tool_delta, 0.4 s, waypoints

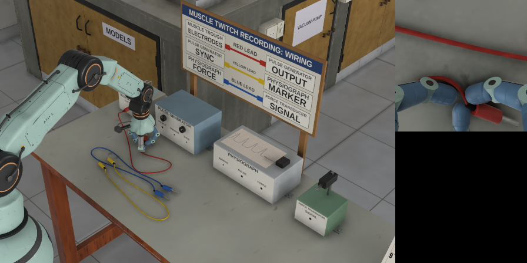R -191 1308 1698, 1 100 9, 8 -9 99, 11, tips 0 -14 132, 12 7 133, -11 7 133. Base. Camera 1308, 0 59 81, 100 -1 0

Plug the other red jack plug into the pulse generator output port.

R500500502500500500490t500506500i494496499m501499499 B500500500
